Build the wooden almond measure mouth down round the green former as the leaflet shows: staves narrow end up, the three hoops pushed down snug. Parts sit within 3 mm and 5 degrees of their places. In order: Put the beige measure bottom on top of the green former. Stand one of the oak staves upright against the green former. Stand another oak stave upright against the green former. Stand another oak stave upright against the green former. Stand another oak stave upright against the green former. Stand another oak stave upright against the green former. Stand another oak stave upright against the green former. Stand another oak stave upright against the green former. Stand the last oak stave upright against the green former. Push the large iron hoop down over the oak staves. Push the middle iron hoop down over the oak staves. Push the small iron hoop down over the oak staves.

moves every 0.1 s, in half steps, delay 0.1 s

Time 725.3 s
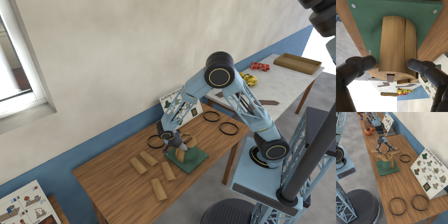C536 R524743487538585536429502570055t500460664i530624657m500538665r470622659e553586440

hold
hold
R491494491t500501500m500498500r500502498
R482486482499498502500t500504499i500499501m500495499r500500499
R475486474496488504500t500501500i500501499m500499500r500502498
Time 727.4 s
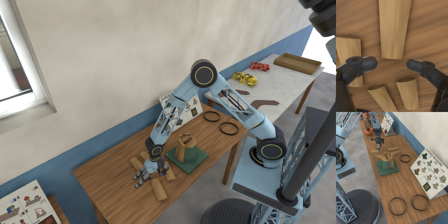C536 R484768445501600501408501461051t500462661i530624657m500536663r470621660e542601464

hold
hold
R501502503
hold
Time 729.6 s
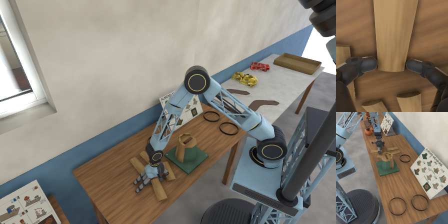C536 R484780445500600500408500461051t500462660i530624657m500536663r470621660e535609464

hold
Rt500499501m500499500
R500502500t500501500i500499501m500497499r500498502
Rt500503499i500495505m500494498r500493506
Rt500504499i500491508m500493498
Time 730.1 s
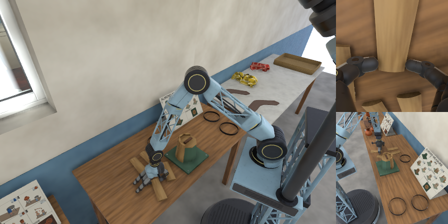C536 R485780445500600500408500461047t500464659i530624657m500534661r470624657e535609464

R500498500i500492507m500493497r500492506
R500494500t500505497i500492506m500492496r500492506
R502494501t500504498i500492506m500495498r500492506
R502496501i500497502m500499500r500492505
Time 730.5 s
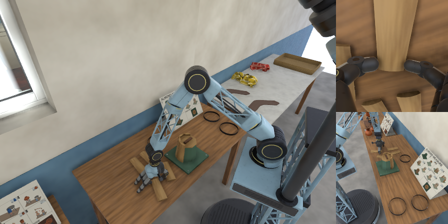C536 R484779445500600500408500460041t500465658i530615665m500530659r470615665e536609464

Rt500505499i500501499m500495500
Rm500494499r500496503
Rt500506498i500502499m500493498r500494504
Rt500506498i500501499m500491497
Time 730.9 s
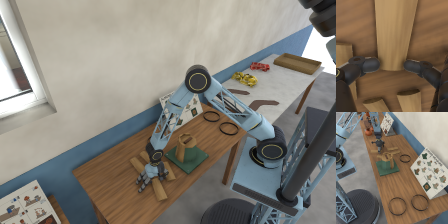C536 R485779445500600500408500461040t500467658i530609670m500531660r470608670e536608464

Rr500496502
Ri500499501r500496502
R500500500t500505498i500495503m500493497r500495503
R501496498t500504499i500496503m500494498
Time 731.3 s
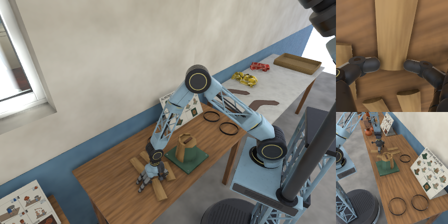C536 R485778445500600500408500460040t500467658i530610669m500531661r470606671e536608464

R501486498t500503499i500499500m500495499r500497501
R503472495i500503497m500496499r500502498
R502460492t500502499i500508494m500497499r500505496
R505456489i500512492r500508495
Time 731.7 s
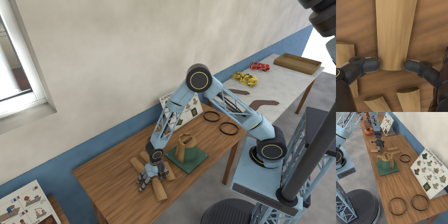C536 R485775445500600500408500461040t500467658i530605672m500531661r470602673e538606464

R507454486i500512491r500508495
R509452478i500509493r500508495
R512452472t500502499r500506496
R513454470i500501499r500505497
